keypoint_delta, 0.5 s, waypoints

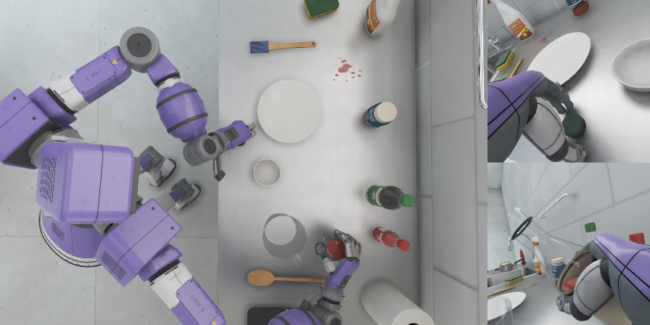R 229 994 -172, -19 48 86, 73 -52 45, 16, tips 15 28 122, 21 63 122, 4 54 123, -12 61 119. L -33 1111 104, 0 100 0, -82 0 -57, 58, tips 15 -11 124, 23 -84 125, 6 -83 125, -10 -40 66. Camera 2036, -2 100 3, 100 2 0

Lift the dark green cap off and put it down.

R500499500511493506488509493t503528491i499489497m501496499r501496499 L502457494519504508522494485t500500501i500500500m500501500r500500500
